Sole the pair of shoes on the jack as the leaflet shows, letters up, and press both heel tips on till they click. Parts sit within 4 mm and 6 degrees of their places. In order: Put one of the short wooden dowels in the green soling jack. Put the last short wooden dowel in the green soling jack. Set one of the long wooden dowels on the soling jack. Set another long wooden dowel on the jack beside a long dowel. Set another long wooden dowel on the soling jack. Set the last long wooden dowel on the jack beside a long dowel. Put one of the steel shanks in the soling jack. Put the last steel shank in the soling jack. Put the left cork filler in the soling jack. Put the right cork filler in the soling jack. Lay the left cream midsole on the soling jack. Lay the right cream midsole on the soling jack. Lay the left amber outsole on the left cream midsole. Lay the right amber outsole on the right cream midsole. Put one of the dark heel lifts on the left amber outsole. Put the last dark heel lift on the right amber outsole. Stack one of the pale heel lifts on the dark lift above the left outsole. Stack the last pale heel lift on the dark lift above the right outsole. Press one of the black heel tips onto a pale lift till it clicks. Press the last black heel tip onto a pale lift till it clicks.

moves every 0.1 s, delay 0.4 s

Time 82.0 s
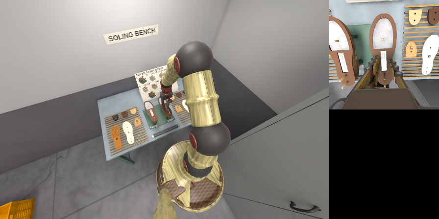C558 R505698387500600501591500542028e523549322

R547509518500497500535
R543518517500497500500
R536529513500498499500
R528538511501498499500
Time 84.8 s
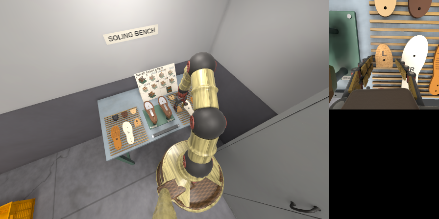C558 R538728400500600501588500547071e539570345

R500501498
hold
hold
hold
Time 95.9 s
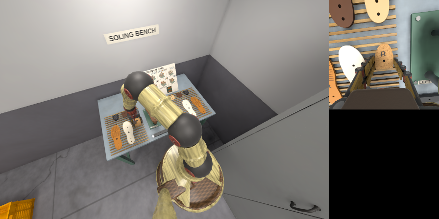C558 R439732361500600501594500535058e480574322

R502483500
R501470501
R503460501
R507452503
R512448507499500500500
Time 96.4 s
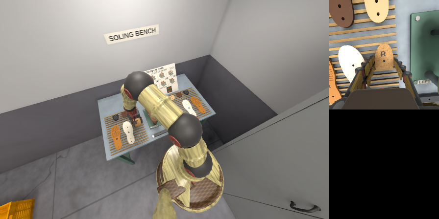C558 R439731361500600501594500535058e480573321

R518449512
R524454516
R531463521
R537470525
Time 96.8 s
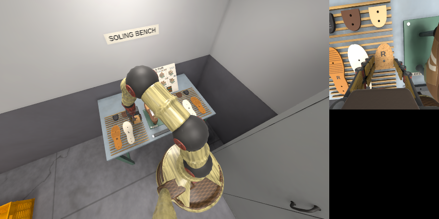C558 R440716361499600502594500535058e486563317

R542479528
R544484530
R546488530
R546488530
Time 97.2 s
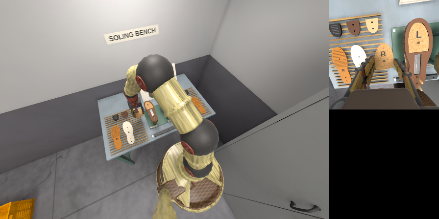C558 R449698368499600501594501535058e498552313

R545488530
R545489530
R545493530
R545497529
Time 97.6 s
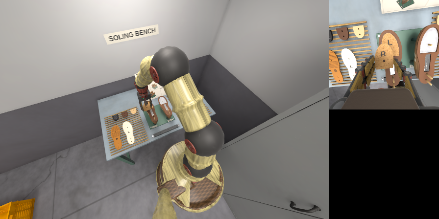C558 R466691380499600501594501535058e508548316

R539506525
R530514520
R518518511
R508516504
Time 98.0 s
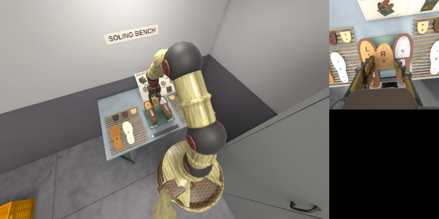C558 R485687393499600501594501535058e516548320

R502508500
R500502499
R500498499500499500500
hold
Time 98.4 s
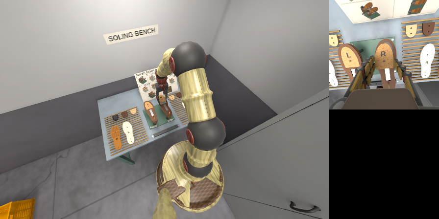C558 R497692401499600501594500535058e520552326

hold
hold
hold
hold
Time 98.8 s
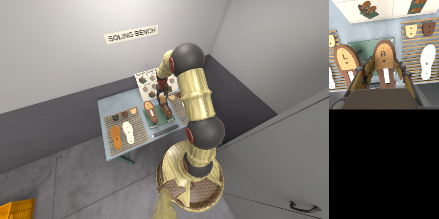C558 R498695401500600501594500535058e520553328

hold
R500499499
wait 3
R502501499
R503503499
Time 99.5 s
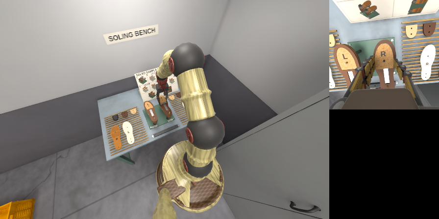C558 R497695401500600501593500536058e520553328

R503505499
R502505499
R501506499
R501505499501500500500
R501503499
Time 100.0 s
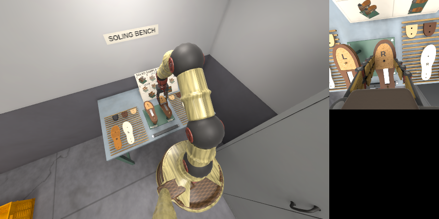C558 R498696401500600501593500536058e520553329

hold
hold
R500499499500500500511
hold
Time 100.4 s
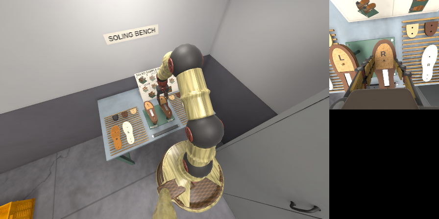C558 R498699401500600501593500536058e520555330

hold
hold
hold
hold
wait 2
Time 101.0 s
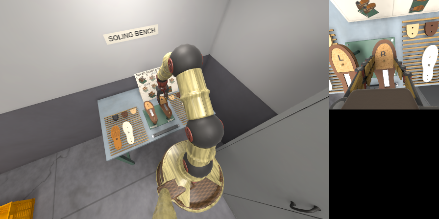C558 R498699401500600501593499536058e519555330

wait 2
R501491499
R499483497
R491475491
R482474482
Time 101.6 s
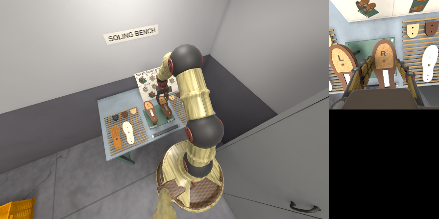C558 R498699401500600501593499536069e519555330

R473481472
R466492465
R462502462499499500500
R462506462
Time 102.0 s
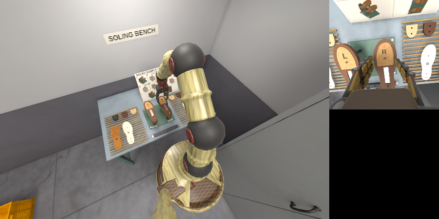C558 R496694400500600502593500536069e519552326

R463507463
R463507463
R464508462
R464508462500499501500
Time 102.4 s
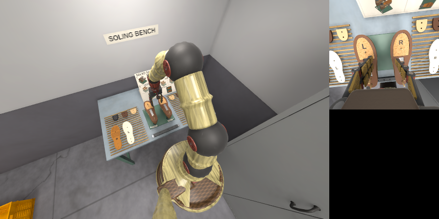C558 R483690387500600502593499536069e515547318

R463508463
R463508463
R463508463
R463509463499499501500
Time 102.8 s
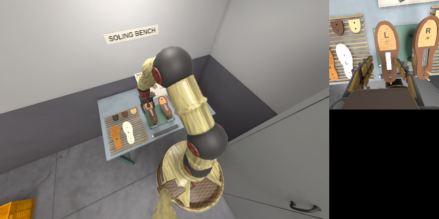C558 R467693372501600502593499536069e507547312

R463509463
R464511463
R466517465
R468525468
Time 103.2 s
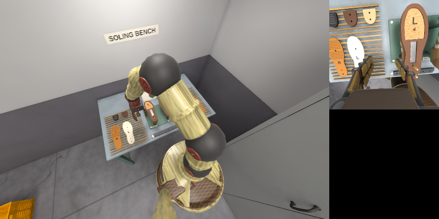C558 R451697356501600502593499537069e499548306

R474535474499499501500
R480541480
R488543487
R494538493
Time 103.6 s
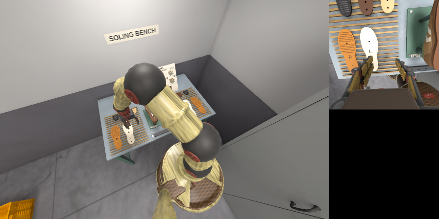C558 R436703341501600502593499538069e489552302

R499529497
R501519499
R502509499
hold
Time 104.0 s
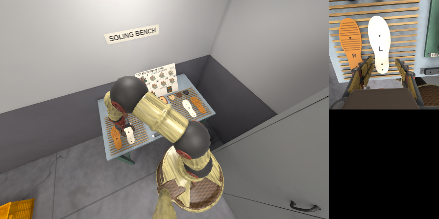C558 R427719333501600501592499539069e477563302

hold
hold
hold
hold
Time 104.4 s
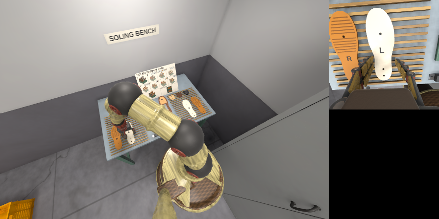C558 R426729332500600501592499539069e473569304

R501498500
R501498501
hold
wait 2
R499501499
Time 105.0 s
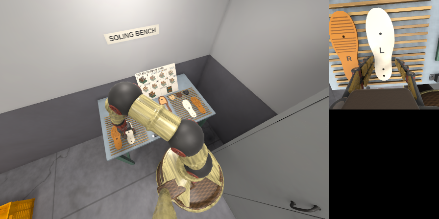C558 R426729332500600501592500539069e473569304

R497504498
R498506498
R500506499
hold
hold
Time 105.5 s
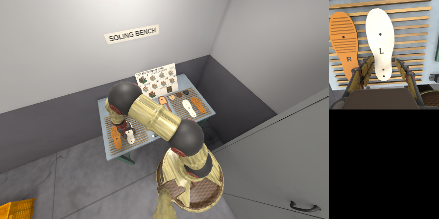C558 R426729332500600501592500539069e472570305

hold
hold
R501499499500500500483
hold
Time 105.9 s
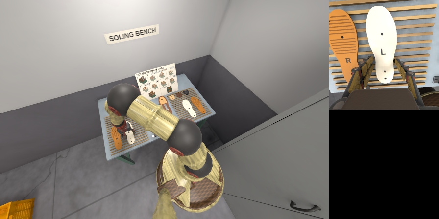C558 R425732332500600501592500539069e471572305

hold
hold
hold
hold
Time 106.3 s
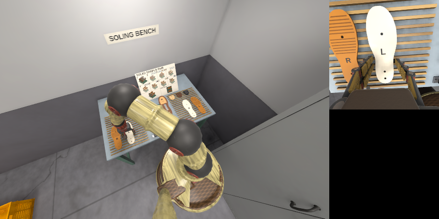C558 R425732332500600501592500539069e471572305

hold
Re495500504
R502498500500500500494
R501492500
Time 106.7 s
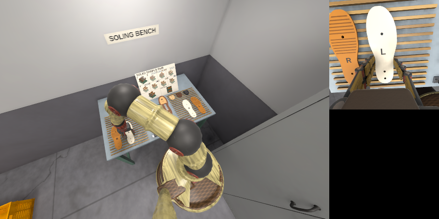C558 R425732332500600501592500539058e471572305

R501483500
R504471502
R510464506
R517459512
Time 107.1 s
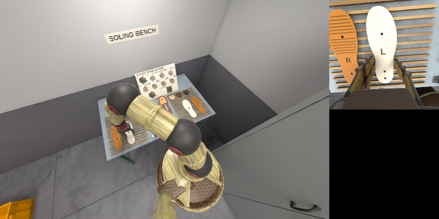C558 R425732332500600501592500539057e471571305

R524459517
R530462522
R534467525
R536469526
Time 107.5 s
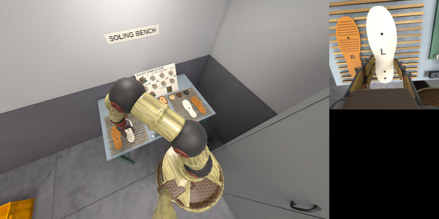C558 R428720334499600501592500539057e476564303

R536471526
R537471526
R537472527
R537472527
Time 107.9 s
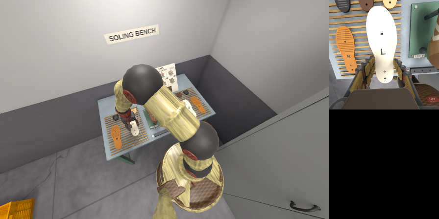C558 R440705343499600501592501539057e489553304

R538472527
R538475528
R537480527
R532492524
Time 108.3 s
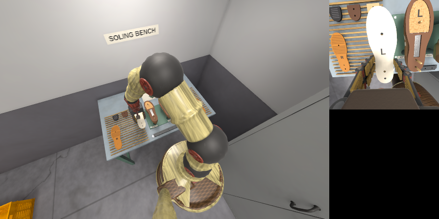C558 R454694354499600501592501539057e501546304

R525503519
R515511511
R507512505501500500500
R503508500
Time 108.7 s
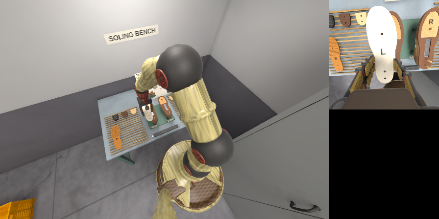C558 R469685365499600501592500539057e511541304

hold
hold
R502498500
hold
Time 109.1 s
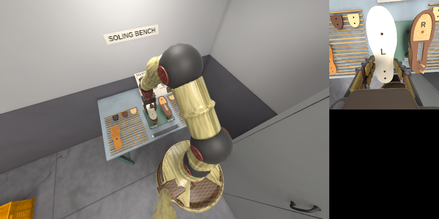C558 R474690369500600501592500539057e513543308

hold
R503502500
R504505500
R504507500500500499500
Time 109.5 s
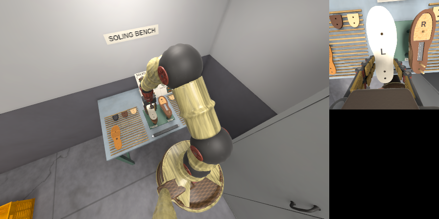C558 R474690369500600501592500539057e512543308

R502507500
R501511500
R501514500
R502513500
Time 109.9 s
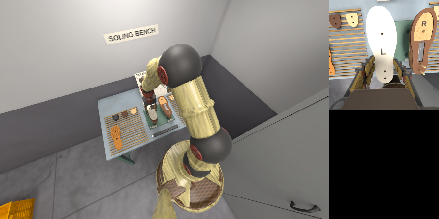C558 R475692369500600501592500539057e512544309

R502508499
R502504499
R501500499
hold
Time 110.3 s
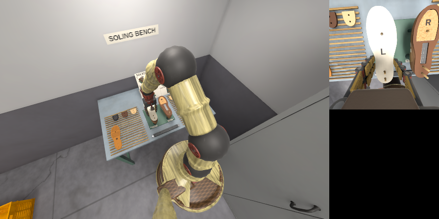C558 R475697370501600501592499539057e510547312

hold
hold
R501499499500500500513
hold
